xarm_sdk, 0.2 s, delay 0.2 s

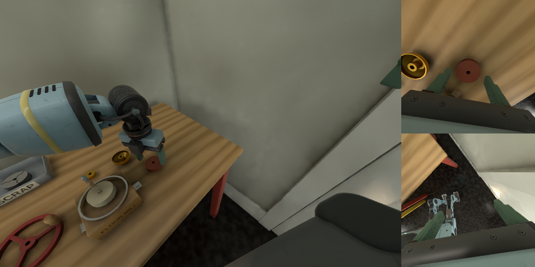R 299 -399 344, 0 0 -100, 0 -100 0, 110. L 537 29 43, 0 0 -100, -55 -84 0, 73. Base. Camera 223 -29 410, 69 -26 -68, -35 -93 0
right.set_servo_cartesian([299.0, -399.2, 344.1, -180.0, 0.0, 0.0])
right.set_gripper_position(850)
left.set_servo_cartesian([536.9, 28.9, 42.5, 179.9, 0.1, -33.1])
left.set_gripper_position(565)
base.move(0.0, 0.0, 0.0)

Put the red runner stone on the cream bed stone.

left.set_servo_cartesian([538.3, 28.5, 19.5, 179.9, 0.1, -33.0])
